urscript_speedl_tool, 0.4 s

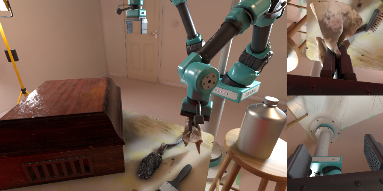R -39 40 900, 0 100 0, -73 0 69, 94. L 180 344 462, 0 100 0, -91 0 43, 6. Camera 471, 0 43 90, 100 1 0

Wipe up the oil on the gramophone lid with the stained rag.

speedl(in_tool([0.000, 0.000, 0.000, 0.00, 0.00, 0.00]), a=5) # right
rq_move(0) # right
speedl(in_tool([0.000, 0.000, 0.000, 0.00, 0.00, 0.00]), a=5) # left
rq_move(238) # left
